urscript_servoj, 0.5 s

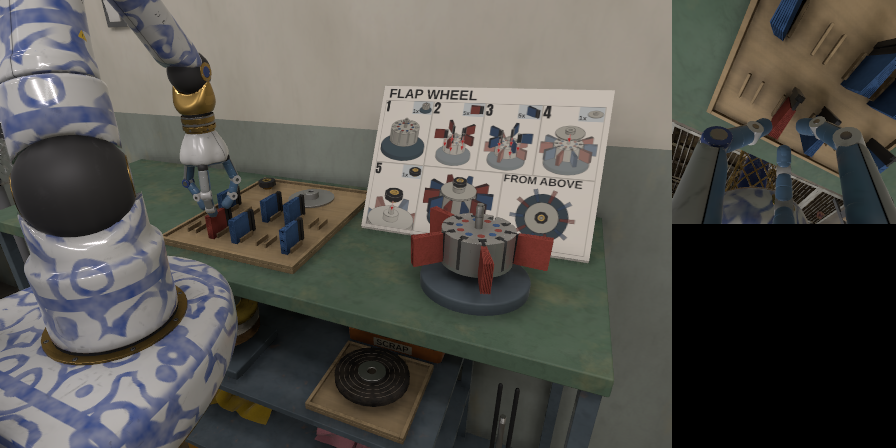R joints -52 24 -32 121 20 39 94, 411 156 77, 1 0 -100, 5 -100 1, 32, tips 0 -24 146, 21 12 146, -21 12 147. Torso joints 501. Base. Camera -208 -443 411, 80 42 -43, 45 -89 -5
servoj([-0.9036, 0.4244, -0.5603, 2.1134, 0.3406, 0.6860, 1.6362])
rq_move(198)
set_thumb([0.000, -0.024, 0.146])
set_index([0.021, 0.012, 0.146])
set_middle([-0.021, 0.012, 0.147])
set_torso([0.501])
set_base([0.000, 0.000, 0.0000])

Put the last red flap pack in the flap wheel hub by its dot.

servoj([-0.8724, 0.4839, -0.5252, 2.1175, 0.3867, 0.6371, 1.6084])
rq_move(230)
set_thumb([0.000, -0.015, 0.146])
set_index([0.014, 0.008, 0.147])
set_middle([-0.011, 0.006, 0.147])
